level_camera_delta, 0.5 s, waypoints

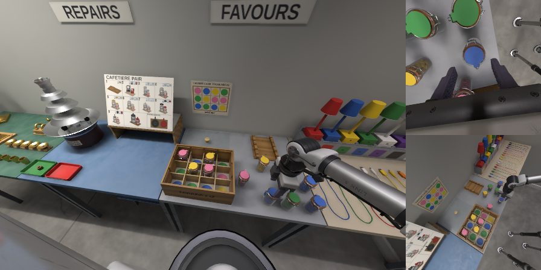R 294 523 267, 0 100 0, -22 0 -98, 63. Base. Camera 1413, 0 67 74, 100 0 0

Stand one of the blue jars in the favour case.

R508512494500500500501
